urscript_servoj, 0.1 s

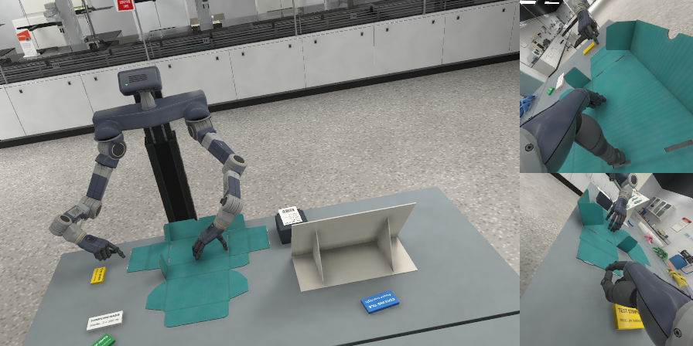R joints 54 44 -42 74 73 -92 -68, 510 -289 819, 8 14 -99, 43 89 16, 0, tips 33 78 95, 29 110 121, 5 40 64, -10 38 59, -22 37 54. L joints 18 70 -60 31 94 -83 -87, 617 128 813, 2 -4 -100, 3 100 -4, 96, tips 15 13 122, 21 -106 124, 4 -107 124, -13 -107 122, -28 -104 102. Torso joints 503. Base. Camera 2021 159 1932, -86 13 -50, 23 96 -14
servoj([0.9407, 0.7663, -0.7264, 1.2897, 1.2812, -1.6097, -1.1893]) # right
rq_move(255) # right
set_thumb([0.033, 0.078, 0.095]) # right
set_index([0.029, 0.110, 0.121]) # right
set_middle([0.005, 0.040, 0.064]) # right
set_ring([-0.010, 0.038, 0.059]) # right
set_little([-0.022, 0.037, 0.054]) # right
servoj([0.3131, 1.2291, -1.0431, 0.5477, 1.6378, -1.4474, -1.5163]) # left
rq_move(0) # left
set_thumb([0.015, 0.013, 0.122]) # left
set_index([0.021, -0.106, 0.124]) # left
set_middle([0.004, -0.107, 0.124]) # left
set_ring([-0.013, -0.107, 0.122]) # left
set_little([-0.028, -0.104, 0.102]) # left
set_torso([0.503])
set_base([0.000, 0.000, 0.0000])

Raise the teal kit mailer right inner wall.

servoj([0.9305, 0.7473, -0.7349, 1.2579, 1.2633, -1.5847, -1.2196]) # right
set_middle([0.005, 0.040, 0.065]) # right
set_ring([-0.010, 0.037, 0.059]) # right
set_little([-0.021, 0.038, 0.055]) # right
servoj([0.2768, 1.2128, -1.0613, 0.4893, 1.6186, -1.4241, -1.5305]) # left
rq_move(19) # left
set_thumb([0.017, 0.008, 0.123]) # left
set_middle([0.000, -0.108, 0.126]) # left
set_torso([0.502])
set_base([0.000, 0.000, 0.0006])
